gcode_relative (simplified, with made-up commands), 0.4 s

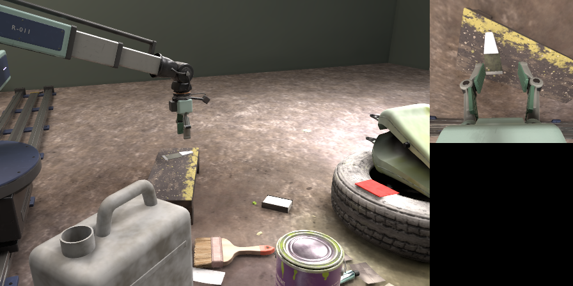R 695 189 191, 0 0 -100, 10 -99 0, 56. Base. Camera 363 -1138 654, 30 89 -35, 94 -33 -1

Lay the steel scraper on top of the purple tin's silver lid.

G91 G1 X-1.7 Y9.8 Z-15.4
